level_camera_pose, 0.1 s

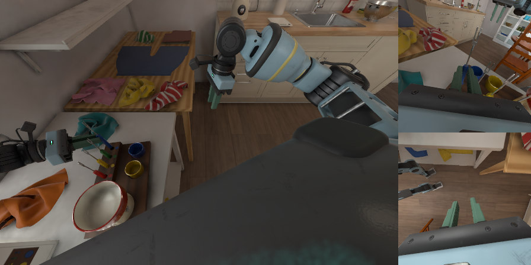R 50 336 379, -14 99 -4, -27 0 96, 28. L -379 409 266, 79 31 52, 56 -2 -83, 12. Base. Head -26 54. Camera 540, 0 81 58, 100 0 0
R513584345486599496473500596028 L405602316579531552556498417012 B500500500 E500500

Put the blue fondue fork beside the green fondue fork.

L405603316579531552556498417009
